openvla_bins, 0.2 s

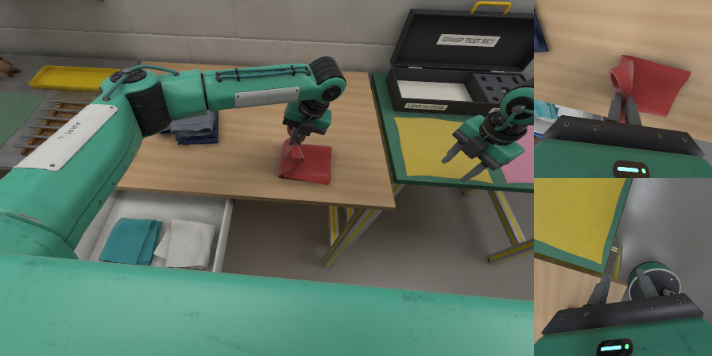R 467 -25 618, -1 53 85, 42 77 -48, 50. L 80 -104 709, -21 50 84, 97 24 10, 9. Base. Head 5 57. Camera 1438, 0 -54 -84

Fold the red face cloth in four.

128 128 128 128 128 128 115 142 134 131 129 120 133 12 128 128 128 128 128
